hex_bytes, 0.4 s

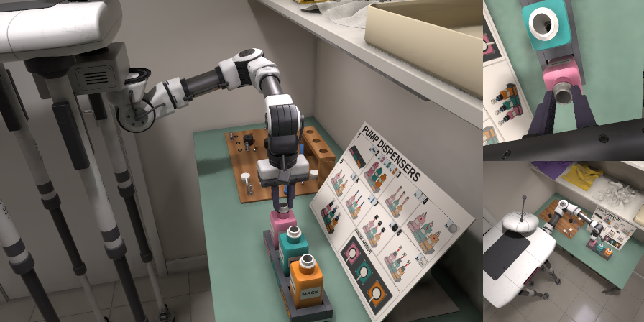R 66 549 700, 0 100 0, -99 0 -16, 24. Base. Camera 703, -3 52 86, 100 6 0

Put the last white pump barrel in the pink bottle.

7F8803809800800800AF5800800800
